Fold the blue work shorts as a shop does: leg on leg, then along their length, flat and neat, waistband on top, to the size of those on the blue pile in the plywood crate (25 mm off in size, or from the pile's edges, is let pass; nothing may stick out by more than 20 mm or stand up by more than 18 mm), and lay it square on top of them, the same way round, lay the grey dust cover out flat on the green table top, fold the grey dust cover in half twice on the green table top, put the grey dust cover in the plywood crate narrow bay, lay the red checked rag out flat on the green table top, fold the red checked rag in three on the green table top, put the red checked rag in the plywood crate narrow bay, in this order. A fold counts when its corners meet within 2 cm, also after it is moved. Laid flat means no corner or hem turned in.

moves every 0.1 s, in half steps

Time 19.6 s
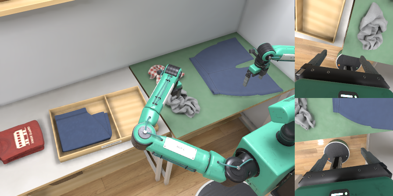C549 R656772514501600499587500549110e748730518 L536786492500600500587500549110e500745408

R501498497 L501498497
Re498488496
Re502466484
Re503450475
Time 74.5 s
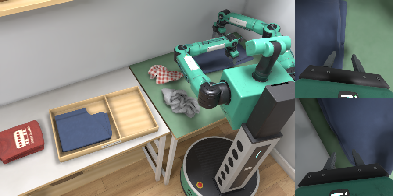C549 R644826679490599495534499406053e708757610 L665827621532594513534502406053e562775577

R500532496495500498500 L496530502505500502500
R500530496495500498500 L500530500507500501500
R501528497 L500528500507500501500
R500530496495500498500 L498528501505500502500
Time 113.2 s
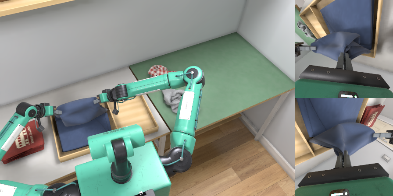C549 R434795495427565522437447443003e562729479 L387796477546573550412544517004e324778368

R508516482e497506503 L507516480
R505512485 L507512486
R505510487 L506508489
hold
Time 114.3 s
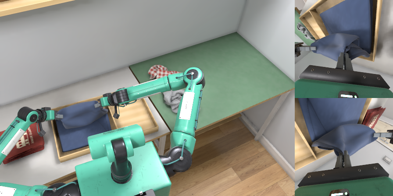C549 R435799492427565522436448444003e562731480 L388799474546573550412544517004e323779365

R504502494 L503502492
R506508489 L505508487
R509516481 L508514482
R512520476 L511518478
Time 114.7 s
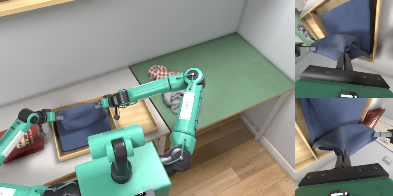C549 R436801490427565522436448444003e563734480 L389801472546573550412544517004e323780363

R511520474499500498500 L512520476
R509520475e500514504 L511520474
R509520475e500516504 L509518475
R512522476e502520504 L509520475
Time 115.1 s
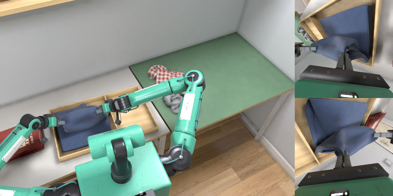C549 R438805485428566522435448444003e564738481 L391806467546573550412544517004e322781359

R512522476 L510520476500500500500
R510520476499502498500 L510520476
R510520476 L510520476
R510520476 L510520476
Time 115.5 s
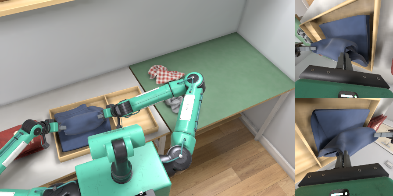C549 R439810480429567522435448445003e565743482 L392810462546573550412544516004e322782355

R512522476 L510520476
R512522476 L512522476
R510522476497500499500 L510520476
R510522476e499514503 L510520476
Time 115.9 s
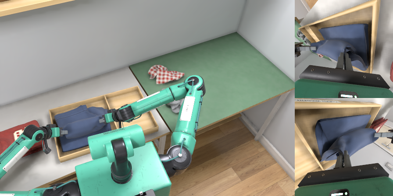C549 R441815476429567522434448445003e566749482 L394815458546573550412544516004e322782351

R510522476 L510522476
R510522476499500498500 L510522476
R510522476 L510522476
R510522476498500496500 L510522476
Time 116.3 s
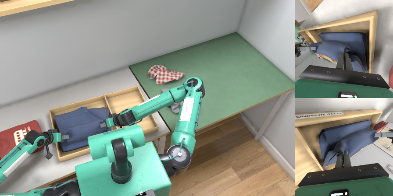C549 R443820471430568521434448446003e566753483 L396820453546573550412544516004e322783347

R509524479 L510522476
R509522479497502499500e494516502 L509522479
R509520479 L509518481
R508516482499500498500 L508516482
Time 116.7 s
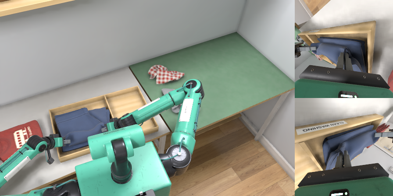C549 R445825467430569521433448447003e566757483 L397825449546573550412544516004e322783344

R506512489 L505510487
R505508491 L503506492
hold
L503500497
